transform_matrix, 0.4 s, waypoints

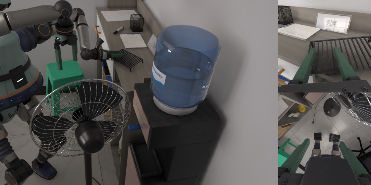R 406 59 1161, 0 0 -100, 0 -100 0, 80. L 336 568 953, 38 90 -24, 93 -35 14, 50. Camera 1104 -640 1768, -35 71 -61, 86 51 9
right matrix: 1.000 0.000 0.000 0.406 0.000 -1.000 0.000 0.059 0.000 0.000 -1.000 1.161; gripper: 0.080
left matrix: -0.041 0.925 0.378 0.336 0.270 -0.354 0.895 0.568 0.962 0.139 -0.235 0.953; gripper: 0.050

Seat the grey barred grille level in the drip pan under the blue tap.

left matrix: -0.040 0.925 0.378 0.339 0.272 -0.354 0.895 0.569 0.962 0.138 -0.237 0.944
